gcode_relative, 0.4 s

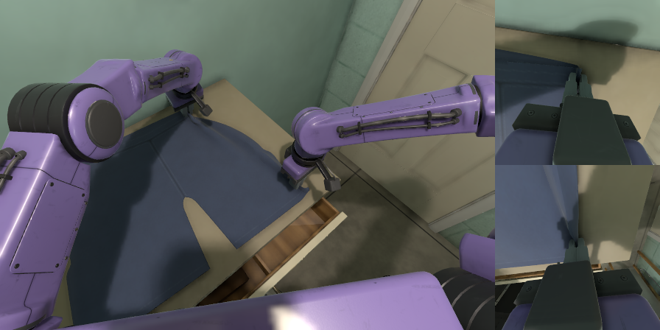R 396 -179 839, 0 0 -100, 53 -85 0, 4. L 695 108 841, 30 15 -94, 47 -89 0, 8. Base. Head -8 58. Camera 118 -10 1400, 53 -7 -85, -14 -99 0

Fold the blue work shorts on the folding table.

T1 G91 G1 X-11.7 Y21.9 Z38.0 A1.1 B0.7 C-0.6 S0.0
T2 G91 G1 X-7.6 Y12.6 Z21.6 A-1.5 B-0.8 C-0.5 S4.0
